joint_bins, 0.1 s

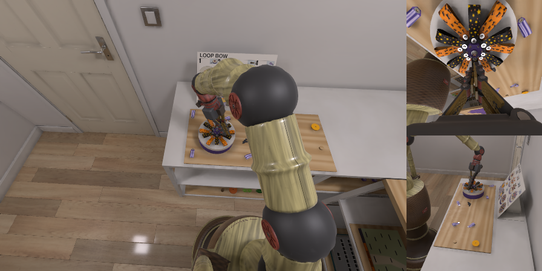R joints -39 29 20 85 -18 69 152, 499 275 113, -10 -44 -89, 97 -23 1, 0. Torso joints 176. Base. Camera 40 219 850, 47 17 -86, 34 -94 0

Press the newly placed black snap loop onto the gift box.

128 129 128 128 128 127 128 0 128 128 128 128
